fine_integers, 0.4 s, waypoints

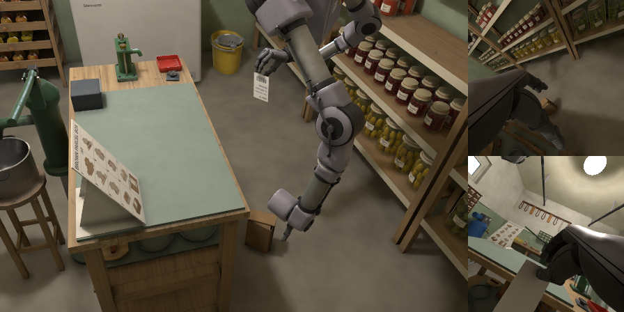R 181 -233 954, 35 71 -61, 42 46 78, 21, tips 15 27 125, 22 63 125, 5 63 125, -11 40 66, -27 38 59. L -146 267 709, 1 0 -100, 17 98 1, 96, tips 15 12 123, 26 -102 126, 5 -107 126, -11 -40 66, -27 -37 60. Base. Camera -239 1121 1726, 27 -71 -66, -91 -40 6
18126,-23323,95383,8406,25744,13234,2109,1486,2735,12517,2193,6344,12508,500,6345,12534,-1129,3993,6593,-2708,3776,5939,-14595,26683,70859,2724,31206,73,9600,1524,1218,12258,2552,-10157,12565,500,-10658,12575,-1130,-4001,6598,-2702,-3749,5953,0,0,0

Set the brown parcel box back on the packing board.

18008,-23247,95364,8415,25752,13238,2121,1483,2719,12439,2189,6347,12583,500,6331,12539,-1148,3995,6530,-2709,3775,5948,-14734,26775,70885,2728,31221,82,9600,1515,1281,12239,2581,-10539,12379,500,-10632,12628,-1145,-3963,6569,-2729,-3741,5917,6159,-4488,534
